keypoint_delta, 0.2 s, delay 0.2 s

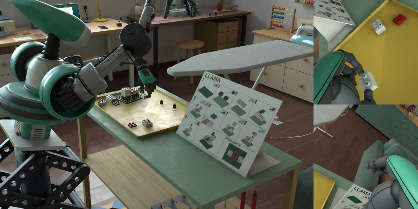R 87 272 1612, -1 100 0, 89 1 47, 96, tips 15 -12 123, 21 106 124, 4 106 125, -13 107 122, -28 104 102. L -55 710 1801, 2 100 1, -48 0 88, 15, tips 18 -27 107, 17 -69 108, 7 -45 62, -10 -43 56, -22 -42 51. Base. Camera 1536, 0 38 92, 100 0 0

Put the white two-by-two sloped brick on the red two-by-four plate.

R500500500 L461486597503501486494501516t502477488i505522488m500500500r500500501l500500500 B500500500
